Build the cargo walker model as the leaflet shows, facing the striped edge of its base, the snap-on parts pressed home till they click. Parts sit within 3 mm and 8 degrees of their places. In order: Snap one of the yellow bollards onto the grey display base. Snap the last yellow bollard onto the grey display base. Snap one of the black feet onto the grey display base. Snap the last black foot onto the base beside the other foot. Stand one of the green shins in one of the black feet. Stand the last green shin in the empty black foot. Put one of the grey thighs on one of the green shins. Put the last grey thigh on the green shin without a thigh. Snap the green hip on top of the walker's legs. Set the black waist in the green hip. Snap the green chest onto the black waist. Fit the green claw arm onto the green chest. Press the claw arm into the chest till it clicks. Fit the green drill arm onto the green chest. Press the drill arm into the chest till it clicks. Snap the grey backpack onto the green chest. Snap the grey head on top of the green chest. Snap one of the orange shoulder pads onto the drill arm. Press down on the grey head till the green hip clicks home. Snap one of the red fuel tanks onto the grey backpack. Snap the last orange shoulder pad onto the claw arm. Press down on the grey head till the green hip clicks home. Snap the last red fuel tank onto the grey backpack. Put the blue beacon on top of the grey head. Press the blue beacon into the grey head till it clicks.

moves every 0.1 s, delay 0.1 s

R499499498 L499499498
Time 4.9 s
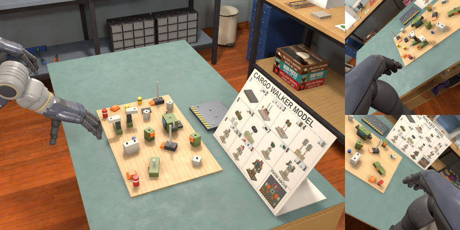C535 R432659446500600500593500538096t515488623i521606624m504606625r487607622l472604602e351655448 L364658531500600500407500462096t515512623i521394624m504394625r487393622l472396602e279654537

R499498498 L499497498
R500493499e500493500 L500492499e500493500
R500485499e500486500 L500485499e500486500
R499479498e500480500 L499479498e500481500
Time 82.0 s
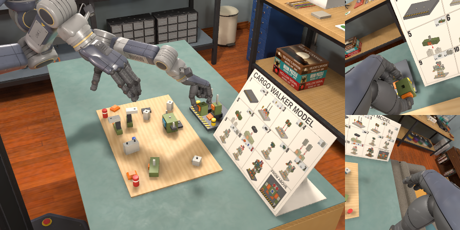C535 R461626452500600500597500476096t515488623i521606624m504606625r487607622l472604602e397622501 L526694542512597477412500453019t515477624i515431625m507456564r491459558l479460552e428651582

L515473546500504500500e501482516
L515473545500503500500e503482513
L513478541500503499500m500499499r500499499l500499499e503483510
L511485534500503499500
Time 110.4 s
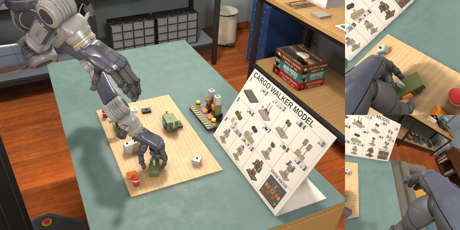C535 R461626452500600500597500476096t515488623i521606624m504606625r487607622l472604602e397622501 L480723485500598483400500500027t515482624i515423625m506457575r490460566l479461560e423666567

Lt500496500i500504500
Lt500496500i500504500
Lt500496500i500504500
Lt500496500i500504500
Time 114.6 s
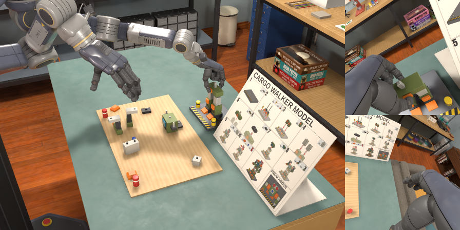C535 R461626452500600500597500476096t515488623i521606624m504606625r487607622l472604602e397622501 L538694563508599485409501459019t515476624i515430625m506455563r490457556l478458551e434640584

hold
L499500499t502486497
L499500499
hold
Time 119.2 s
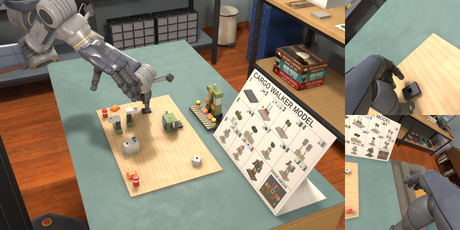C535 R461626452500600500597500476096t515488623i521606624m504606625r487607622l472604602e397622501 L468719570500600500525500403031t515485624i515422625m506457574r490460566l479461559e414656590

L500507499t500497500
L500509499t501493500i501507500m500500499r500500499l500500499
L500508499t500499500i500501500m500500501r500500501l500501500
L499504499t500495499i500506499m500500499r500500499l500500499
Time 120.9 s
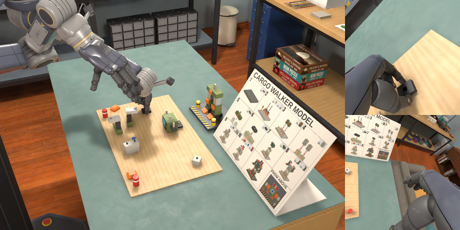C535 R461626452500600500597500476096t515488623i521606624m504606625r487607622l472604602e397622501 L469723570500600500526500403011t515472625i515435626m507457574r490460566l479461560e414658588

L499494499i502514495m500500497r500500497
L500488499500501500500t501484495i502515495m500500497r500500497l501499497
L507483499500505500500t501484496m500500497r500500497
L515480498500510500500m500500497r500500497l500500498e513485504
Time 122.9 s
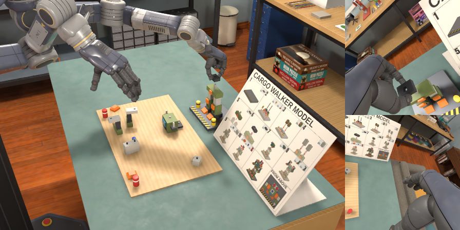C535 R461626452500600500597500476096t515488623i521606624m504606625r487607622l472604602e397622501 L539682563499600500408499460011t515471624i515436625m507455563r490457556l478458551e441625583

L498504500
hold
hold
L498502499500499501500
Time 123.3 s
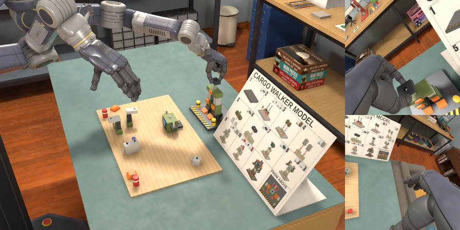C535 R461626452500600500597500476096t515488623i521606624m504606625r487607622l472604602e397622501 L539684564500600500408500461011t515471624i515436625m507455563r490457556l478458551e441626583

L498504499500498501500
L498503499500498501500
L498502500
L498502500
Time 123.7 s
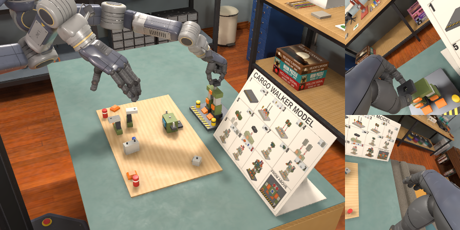C535 R461626452500600500597500476096t515488623i521606624m504606625r487607622l472604602e397622501 L539686564498600500409498459011t515471624i515436625m507455563r490457556l478458551e441627582

L498502500
L499502499
L499501499
hold
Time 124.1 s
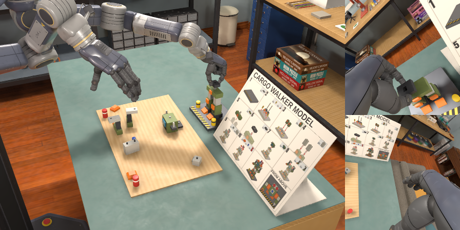C535 R461626452500600500597500476096t515488623i521606624m504606625r487607622l472604602e397622501 L539687564498600500409498458011t515471624i515436625m507455563r490457556l478458551e441627581

hold
L498503499
L498507499
L498509499
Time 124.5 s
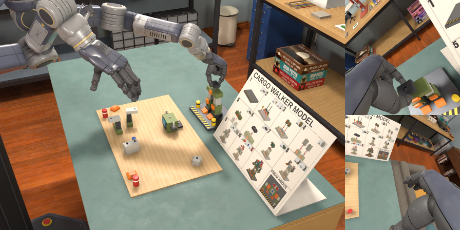C535 R461626452500600500597500476096t515488623i521606624m504606625r487607622l472604602e397622501 L539689564498600500409498459011t515471624i515436625m507455563r490457556l478458551e441628581

L498508499
L498504499
hold
hold
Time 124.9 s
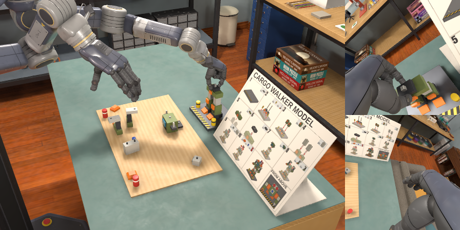C535 R461626452500600500597500476096t515488623i521606624m504606625r487607622l472604602e397622501 L539691564498600500409499459012t515472624i515435626m507455563r490457556l478458551e441629581

hold
Lt501492498i501508498
Lt501500500i500500501
Lt500502500i500499500
L499500500t500503500i500498500
Lt500504500i500497499
Lt500508500i500492500m500501503r500501502l500501501
Lt500514500i500485500m500501506r500504504l501502505
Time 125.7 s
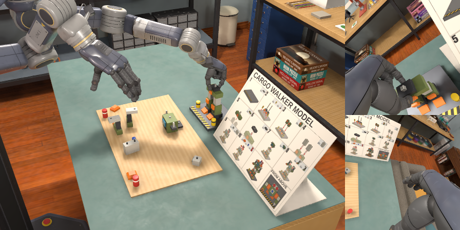C535 R461626452500600500597500476096t515488623i521606624m504606625r487607622l472604602e397622501 L539692564498600500409498458019t515477625i515431625m507455563r490457556l478458551e441630581

Lt500517500i500483500r500501505l500501503
L498498499m499500506r500501503l501502505
Lm499500506r500499505l500500503
Ll500500502
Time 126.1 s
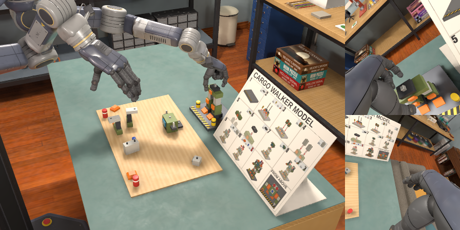C535 R461626452500600500597500476096t515488623i521606624m504606625r487607622l472604602e397622501 L539692564498600500409498459043t515493625i515414625m506456571r490459562l478460556e441630581

Ll500500502
Lm500500501r500500502
L499498499
L498493499t500499500r500501501l500500501
L498484499r500501501
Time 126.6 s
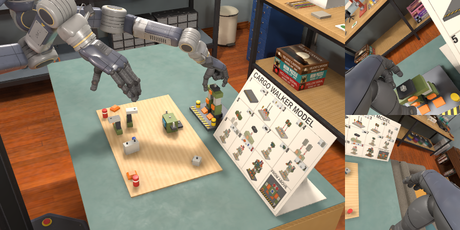C535 R461626452500600500597500476096t515488623i521606624m504606625r487607622l472604602e397622501 L539691564498600500409498459044t515494625i515414625m506456574r490459565l478460558e441629581

L494478498l501501501e499489506
L488476495500501500500e496488511
L478484490e490495515
L467501484500502500500e486504517
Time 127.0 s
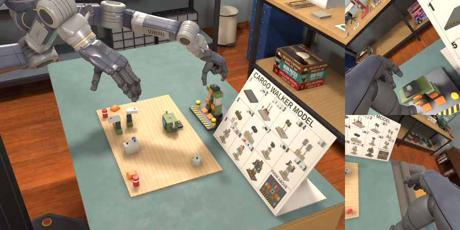C535 R461626452500600500597500476096t515488623i521606624m504606625r487607622l472604602e397622501 L535682562499600500409499459043t515493625i515414625m506456574r490460566l479461560e439625586

L459514480
L455520479500502500500
L454522478500503500500
L453523477499503500500e481517511
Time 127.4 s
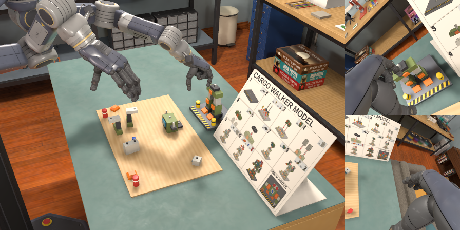C535 R461626452500600500597500476096t515488623i521606624m504606625r487607622l472604602e397622501 L517689554499600501407500462043t515493625i515414625m506456574r490460566l479461560e430632594

L455523478499502500500e483516508
L458521480500502500500e486515505
L465520483500502500500
L476520488
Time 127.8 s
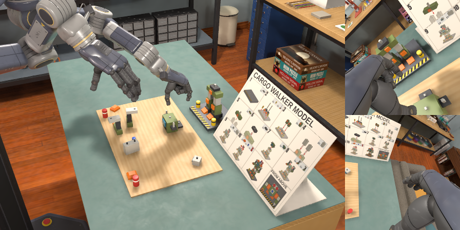C535 R461626452500600500597500476096t515488623i521606624m504606625r487607622l472604602e397622501 L498699545500600500406500466043t515493625i515414625m506456574r490460566l479461560e422639597

L486517493
L494512497
L498507499500501500500
hold
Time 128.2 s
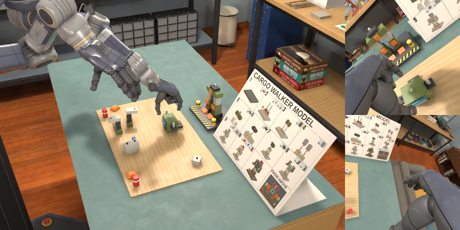C535 R461626452500600500597500476096t515488623i521606624m504606625r487607622l472604602e397622501 L493706542500600500406500466043t515493625i515414625m506456574r490460566l479461560e421643596

hold
hold
L499503499t500499500i500503500
L499509499t501493500i501508500m500500499r500500498l500500499
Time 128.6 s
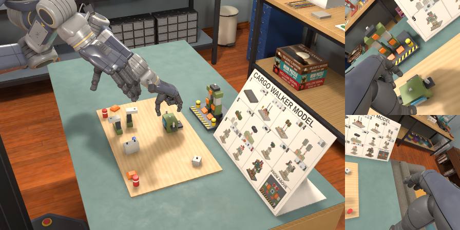C535 R461626452500600500597500476096t515488623i521606624m504606625r487607622l472604602e397622501 L493707542500600500406500467043t515493625i515414625m506456574r490460566l479461560e420643596

L499517499t500498500i500503500m500501500r499500500l500499500e501505496
L499523500t500501500i500498500r499500500l500500501e501507494
L499519500m500500501r500500501l500500501
L498511499t500502500i500497500
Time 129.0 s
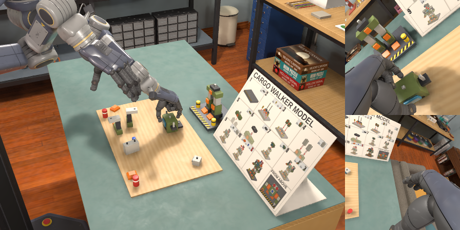C535 R461626452500600500597500476096t515488623i521606624m504606625r487607622l472604602e397622501 L494716542500600500406500467040t515491625i515416625m506457574r490460566l479461560e420646594

L498504499
hold
hold
Lt500496500i500505500
hold
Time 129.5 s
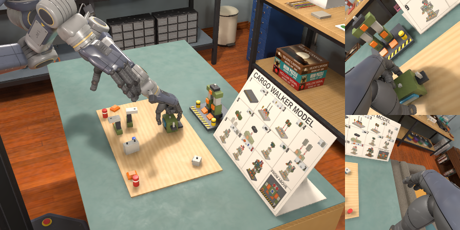C535 R461626452500600500597500476096t515488623i521606624m504606625r487607622l472604602e397622501 L493717542500600500406500467040t515491625i515416625m506456574r490460566l479461560e420647594

Lt500496500i500505500
Lt500497500i500505500
Lt500497500i500505500
Lt500497500i500505500
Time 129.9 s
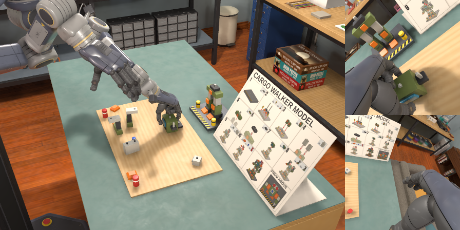C535 R461626452500600500597500476096t515488623i521606624m504606625r487607622l472604602e397622501 L493717542500600500406500467033t515487625i515422626m506456574r490460566l479461560e420647594

Lt500496500i500505500
Lt500499500i500501500
Lt501493499i501507499m500500499r500500499l500500499
Lt501487498i501514497m500500497r500500497l501500497
Lt501483497i502518496
Lm500500497r500500497l501499497
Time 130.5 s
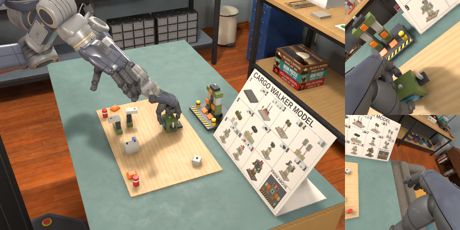C535 R461626452500600500597500476096t515488623i521606624m504606625r487607622l472604602e397622501 L493717542500600500406500467029t515485624i515425625m506456572r490460564l479461557e420647594

L499496499t501482497i502518497m500500497r500500497l501500497
L499492499m500500497r500500497
L499483500m500500497r500500497l500500498
L499471500e505487505
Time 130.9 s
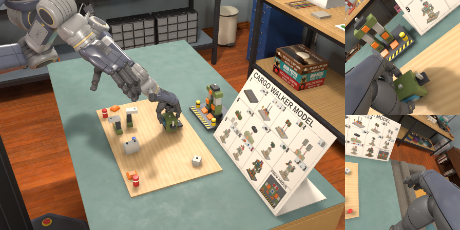C535 R461626452500600500597500476096t515488623i521606624m504606625r487607622l472604602e397622501 L494713542500600500406500467029t515485624i515425626m506456568r490460560l479461555e420646595

L502460501m500500497r500499497l500500498e507481506
L507454503e509478505
L516451507500499500500m500500497l500499498e512475504
L529448513500498500500e516471501
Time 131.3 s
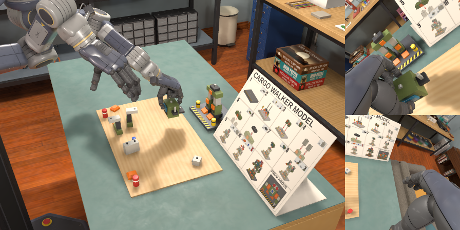C535 R461626452500600500597500476096t515488623i521606624m504606625r487607622l472604602e397622501 L498694544500600500406500466029t515485624i515425626m506456565r490460558l479460552e423636598

L540452518m500499498r499499499
L546461521500499500500
L548471523500498500500i502518496l500499499
L548478523500498500500r500499499e521484484
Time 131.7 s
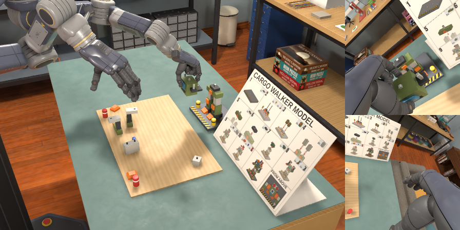C535 R461626452500600500597500476096t515488623i521606624m504606625r487607622l472604602e397622501 L518677554499600500407499464029t515485624i515425626m506455563r490459557l478459552e431626594

L544483521500498499500e521485482
L540487519
L530497515501499499500
L517510509501499499500
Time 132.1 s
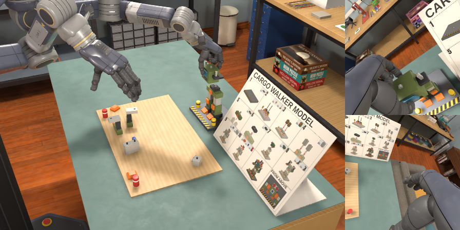C535 R461626452500600500597500476096t515488623i521606624m504606625r487607622l472604602e397622501 L536672562499600499408499462029t515485624i515425626m506455563r490458556l478458551e439621586

L507515504
L501513502
L499507500
hold
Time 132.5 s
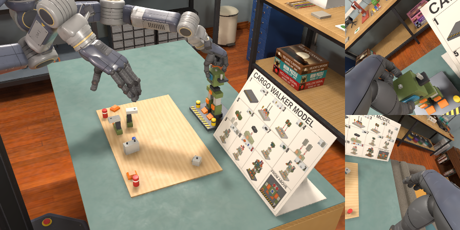C535 R461626452500600500597500476096t515488623i521606624m504606625r487607622l472604602e397622501 L538678564500600500408500461029t515485624i515425626m506455563r490458556l478458551e440624584

hold
L498499499
hold
L498500500500499499500
L498501500
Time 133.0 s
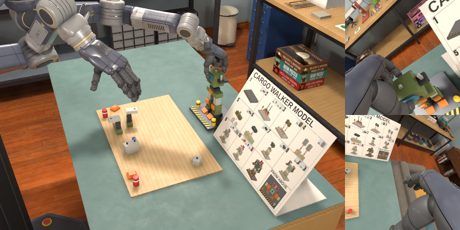C535 R461626452500600500597500476096t515488623i521606624m504606625r487607622l472604602e397622501 L538678564501600500408500461029t515485624i515425626m506455563r490458556l478458551e440624585

L498502499500499499500
L499502499
L499502499
L498502499
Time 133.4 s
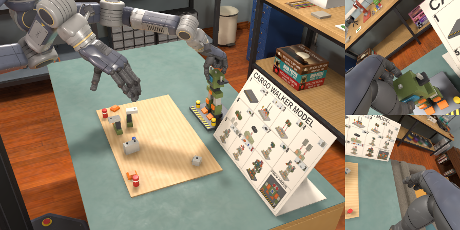C535 R461626452500600500597500476096t515488623i521606624m504606625r487607622l472604602e397622501 L538680564501600500408501460029t515485624i515425626m506455563r490458556l478458551e440625585

L498501499
L498501499
hold
hold
